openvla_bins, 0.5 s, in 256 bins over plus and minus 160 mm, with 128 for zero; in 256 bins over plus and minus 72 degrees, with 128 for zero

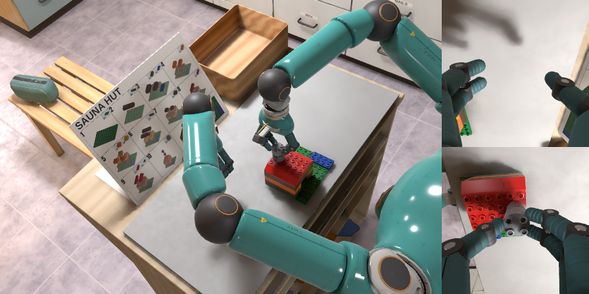R 147 -1 1157, 14 57 81, -79 -43 43, 22, tips 0 -20 145, 12 19 146, -12 19 146. L -24 49 1213, 12 59 80, -77 -45 46, 70, tips 0 44 145, 12 -43 147, -12 -43 146. Base. Camera 1951, -13 -59 -80

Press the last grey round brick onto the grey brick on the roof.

130 130 135 128 128 129 15 128 128 128 128 128 128 128 128 128 128 128 128 128 128 128 142 128 128 128 128 128 128 128 128 128 128 128 128
